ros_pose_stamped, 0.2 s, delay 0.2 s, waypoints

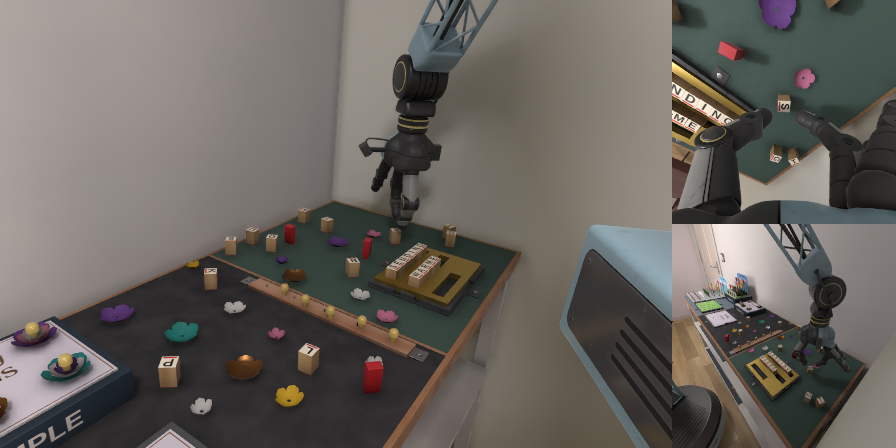R 795 301 72, 5 2 -100, 98 20 5, 31, tips 0 -28 176, 30 125 157, 0 26 178, -30 124 157. Base. Camera -102 374 394, 93 6 -37, 9 -99 6
pose: {position: {x: 0.7951, y: 0.3011, z: 0.0721}, orientation: {x: 0.632, y: 0.774, z: 0.021, w: 0.013}}
gripper: {position: 0.0312}
thumb: {thumb_x: 0.0000, thumb_y: -0.0284, thumb_z: 0.1756}
index: {index_x: 0.0303, index_y: 0.1247, index_z: 0.1569}
middle: {middle_x: 0.0000, middle_y: 0.0261, middle_z: 0.1779}
ring: {ring_x: -0.0303, ring_y: 0.1241, ring_z: 0.1575}
base: {forward: 0.0000, left: 0.0000, turn_left: 0.000}

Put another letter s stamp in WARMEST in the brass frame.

pose: {position: {x: 0.7968, y: 0.3017, z: 0.0577}, orientation: {x: 0.631, y: 0.775, z: 0.022, w: 0.013}}
thumb: {thumb_x: 0.0000, thumb_y: -0.0288, thumb_z: 0.1755}
index: {index_x: 0.0303, index_y: 0.1245, index_z: 0.1576}
middle: {middle_x: 0.0000, middle_y: 0.0251, middle_z: 0.1779}
ring: {ring_x: -0.0303, ring_y: 0.1240, ring_z: 0.1574}
base: {forward: -0.0001, left: 0.0000, turn_left: 0.001}
